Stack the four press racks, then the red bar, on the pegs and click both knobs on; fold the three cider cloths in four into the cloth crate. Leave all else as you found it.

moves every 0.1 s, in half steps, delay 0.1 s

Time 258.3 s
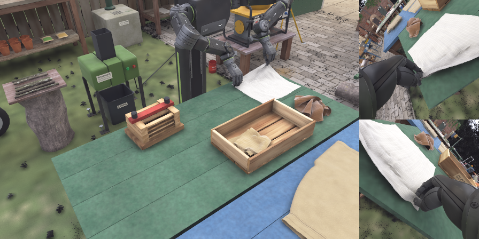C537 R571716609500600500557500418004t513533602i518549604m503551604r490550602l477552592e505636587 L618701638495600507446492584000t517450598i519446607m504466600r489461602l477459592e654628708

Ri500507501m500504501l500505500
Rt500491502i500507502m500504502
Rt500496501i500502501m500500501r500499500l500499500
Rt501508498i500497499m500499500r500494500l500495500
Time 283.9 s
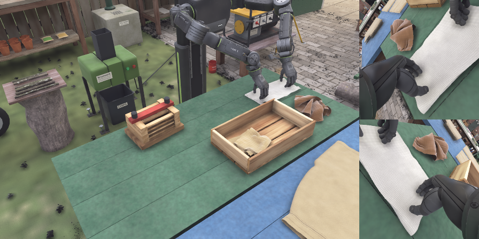C537 R596714576485598514573520435035t513516605i517563605m503563605r489564602l477565592e517632590 L634714600493598520464479591035t512484604i518437605m503437605r489437602l476435592e641633680

L500502502
L500502502
L500504502
R496504504i500501501
R494502508 L496502506
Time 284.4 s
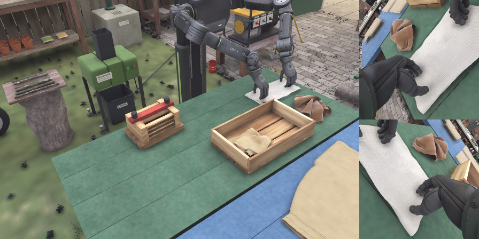C537 R596715576485598513573520435035t513516605i517563605m503563605r489564602l477565592e517632590 L634714600493598519464479591034t512484604i518437605m503437605r489437602l476435592e641633680

R491504512i500502501 L493502512
R487504515 L489502518
R485502519i501501500 L487502521500500500500
R483502521 L487500521
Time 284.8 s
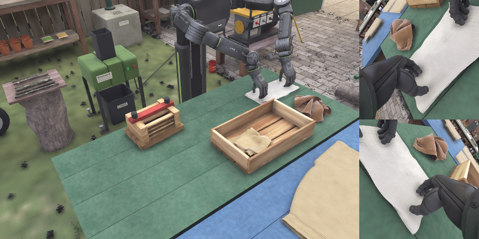C537 R594714578485598513573520435036t513516605i517564606m503563605r489564602l477565592e516631590 L633714602493598519464480591035t512484604i518437605m503437605r489437602l476435592e642632681

R483502521 L485500523
R483500521i500499500 L485500523
R483500523 L485498525
R483500523 L487498523
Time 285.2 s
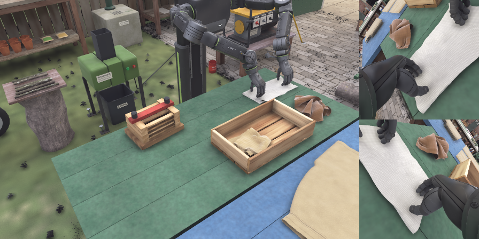C537 R592714581485598514573520435036t513516605i518564606m503563605r489564602l477565592e514631589 L631714605493598519464480591035t512484604i518437605m503437605r489437602l476435592e644631683

R485500519 L487498521
R487500515 L491500516
R492500510i500499499 L493500512
hold
